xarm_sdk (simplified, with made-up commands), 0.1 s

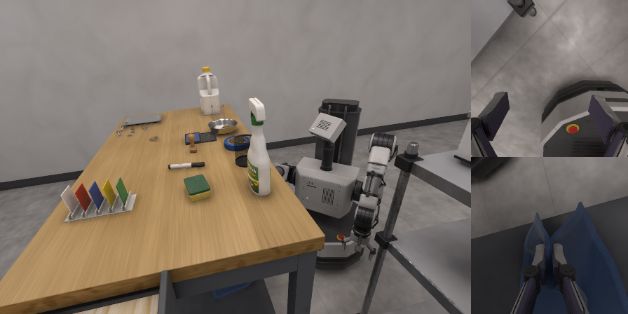R 606 -210 323, -33 18 -93, 83 53 -19, 6. L 432 249 440, 0 0 -100, 0 -100 0, 96. Camera 1322 264 1339, -73 -52 -45, -55 83 -7
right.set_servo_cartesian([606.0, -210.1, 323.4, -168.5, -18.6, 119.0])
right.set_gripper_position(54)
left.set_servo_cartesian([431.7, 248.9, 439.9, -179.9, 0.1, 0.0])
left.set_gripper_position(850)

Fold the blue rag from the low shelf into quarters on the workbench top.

right.set_servo_cartesian([566.0, -161.5, 333.5, -166.6, -30.4, 116.7])
right.set_gripper_position(45)
left.set_servo_cartesian([432.0, 248.8, 439.8, -179.9, 0.1, 0.0])
